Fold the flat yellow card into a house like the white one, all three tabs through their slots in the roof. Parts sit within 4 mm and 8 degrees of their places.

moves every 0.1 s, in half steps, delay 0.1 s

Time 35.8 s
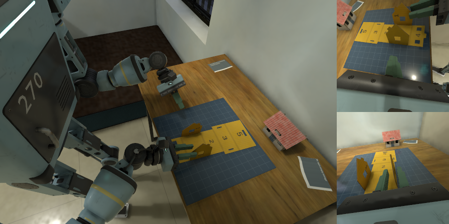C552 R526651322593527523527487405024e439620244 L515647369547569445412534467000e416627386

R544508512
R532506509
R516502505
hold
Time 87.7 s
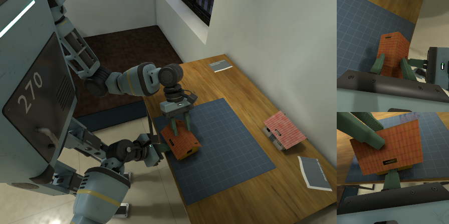C552 R501661330570562537547500412000e441617237 L513644337521582446412491453044e430623384

L498512500
hold
L498514500
hold
hold
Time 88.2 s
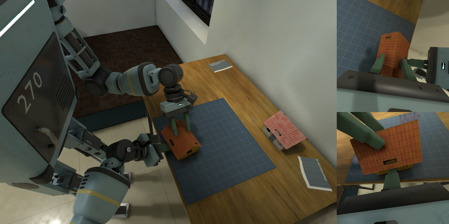C552 R501661330570562537547500412000e441617237 L513644337521581446412491453044e430623384

hold
hold
hold
L498516500
L498518500
L498520500
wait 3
R492498494 L498506500502500502505
R478496487500500500510 L498492502502500502519
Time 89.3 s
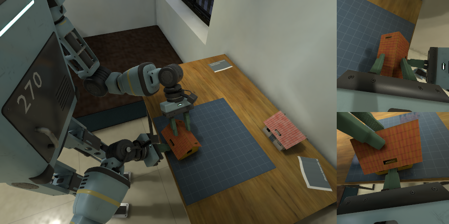C552 R501661330570562537547500412000e441617236 L513644337521581445412491453045e430623384

R467492481500500500509 L496468508
R461488479500500502527 L495446520502500500523
R467484483498500504500 L484446547
R480480489496500504540 L475450573500500500522
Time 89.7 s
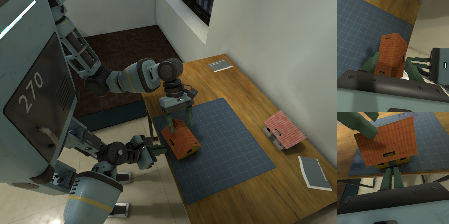C552 R494660326569562537547500412012e437616232 L512638339520582446412491453078e432623384

R484476493496500506500 L469454589e490504550
R484476493496500506535 L469456591500500502514e492502554
R486476492496500506500 L473464575e496500556
R486476492496500506533 L480476553e498498556
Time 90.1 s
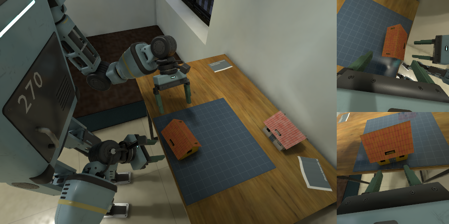C552 R490654324567566535547500412066e437615229 L506627357521582446413491452110e430624394

R488476492498500506500 L489488528e497498536
R488476492498500506520 Le500498514
R488482494496500506500
R492488496
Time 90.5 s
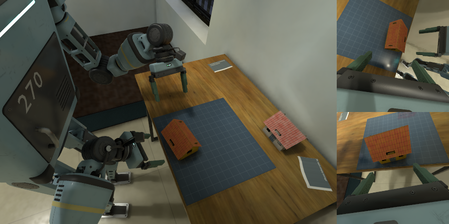C552 R487648322563570534547500412110e439613228 L503624364520582447413490453110e430623402

R496492498
hold
R500502500
hold
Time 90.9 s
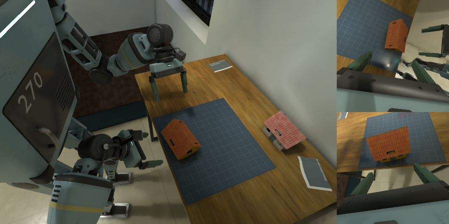C552 R486647322562571533547500412110e439613228 L503624364520582447412490453110e430623402

hold
hold
R512498506500500500487
R526496513500500500462
R545494522500498500500
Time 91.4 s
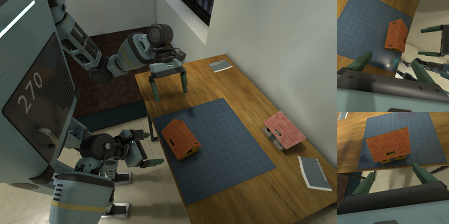C552 R489647323563571533547500412090e441613229 L503624364520582447412490453110e430623402

R555494530500498502462
R555498530
R549502526500498500489
R533508517
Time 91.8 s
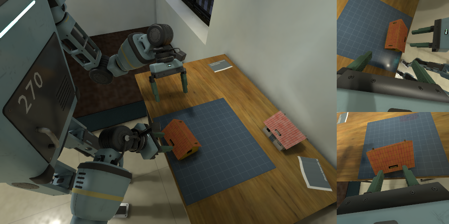C552 R500646329562571534548500413050e449613236 L503624364520582447412490453110e430623402

R518512509
R506510504
hold
hold
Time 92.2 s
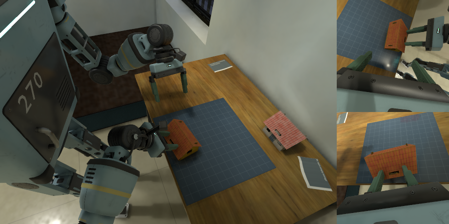C552 R503648330562571534549500413050e450613237 L503624364520582447412490453110e430623402

hold
R506510504
R510518506
R510516506
R506510504
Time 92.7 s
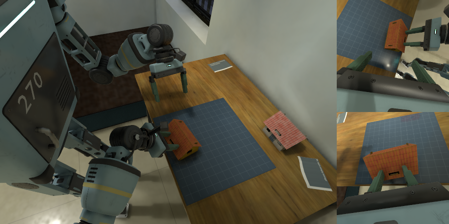C552 R504650331562571534549500413050e450613239 L503624364520582447412490453110e430623402

R504510502
R504512502
R502514502
R502518502
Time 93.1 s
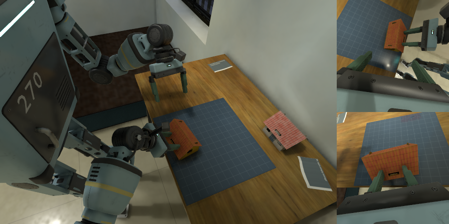C552 R505651332562570535549500413050e450613239 L503624364520582447412490453110e430623402

hold
hold
hold
hold
hold
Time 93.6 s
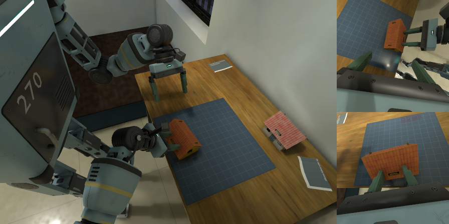C552 R505651332563570535549500413050e450613239 L503624364520582447412490453110e430623402

R498510498
R494502496498500504507
R488486492
R482470489500500500527
R473470483
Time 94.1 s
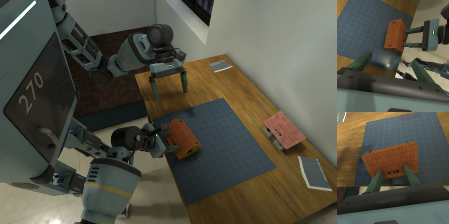C552 R503649331562571535549500413064e450613237 L503624364520582447412490453110e430623402

R467472481500500500529
R465474481
R465476481500500500518
R471480485
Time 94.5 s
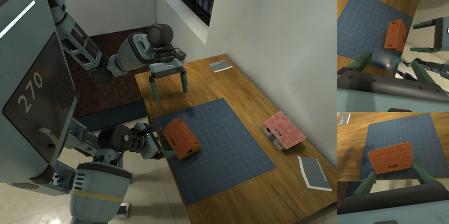C552 R496643327562570535549500413107e447612232 L503624364520582446412490453110e430623402

R482486491
R492494496
R498500498
hold
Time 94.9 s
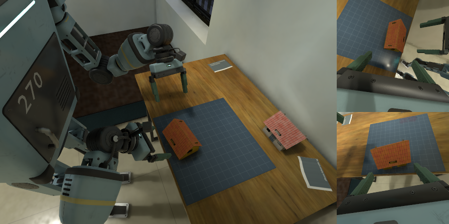C552 R493640325562570535549500413110e446612231 L503624364520582446412490453110e430623402

hold
hold
hold
hold
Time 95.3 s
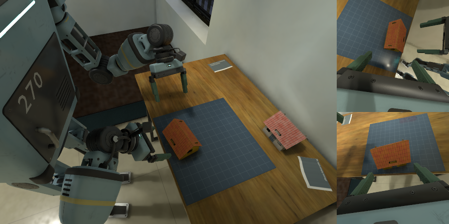C552 R493641325562570535549500413110e446612231 L503624364520582447412490453110e430623402

hold
hold
hold
hold
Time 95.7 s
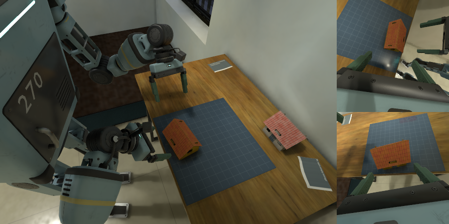C552 R493641325562570535549500413110e446612231 L503624364520582447412490453110e430623402

done
